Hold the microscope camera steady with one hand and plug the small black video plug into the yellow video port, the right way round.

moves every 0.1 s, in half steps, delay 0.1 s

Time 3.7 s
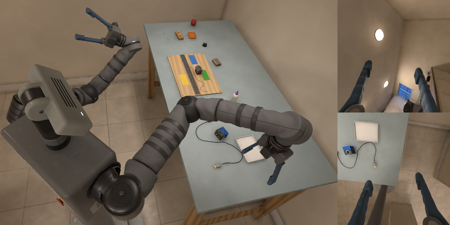C552 R600694343500600500550500413124e532660380 L419648482420444481445583488124e416726448

L587514446479450585500e323508524
L576520451478438580500e316492521
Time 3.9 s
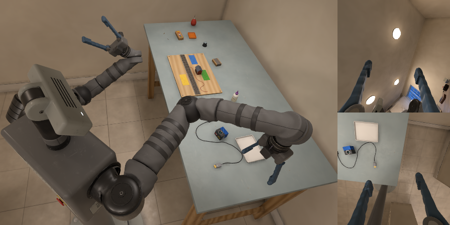C552 R600694343500600500550500413124e532660380 L430650477438424479426565484124e405729449

L577536454481432579500e315476516
L591560444491426585500e321462510
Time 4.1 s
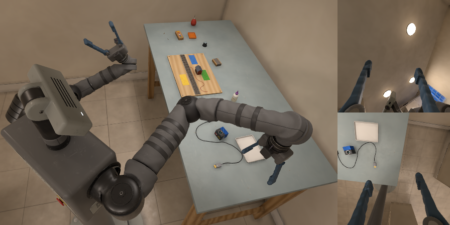C552 R600694343500600500550500413124e532659380 L437651472465410476416542464124e384729451

L618574412522422579500e362460508
L636570388553430564500e435472508
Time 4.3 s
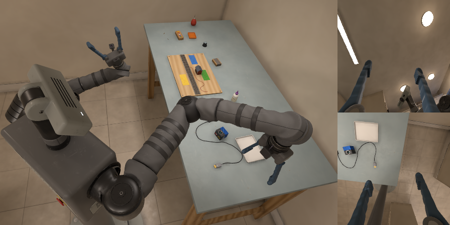C552 R600694343500600500550500413124e532659380 L444656468490404475418522448124e372726452

L645558382576446544500e510488510
L646546398583458532500e558500512
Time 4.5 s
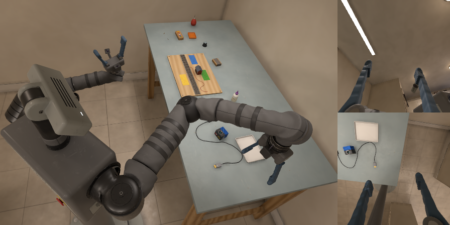C552 R600693343500600500550500413124e532659380 L452660462508406466423515438124e369725452

L649542422581462523500e582504512
L652544448577460523500e589502509
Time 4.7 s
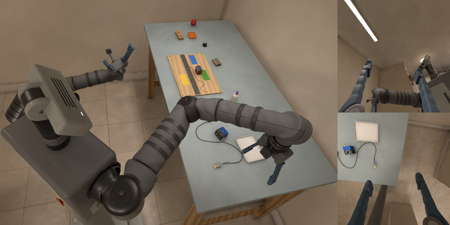C552 R600694343500600500550500413124e532660380 L466665451524420445430525433124e376725453

L656544471570458523500e592498509
L657544493564456523500e590496505
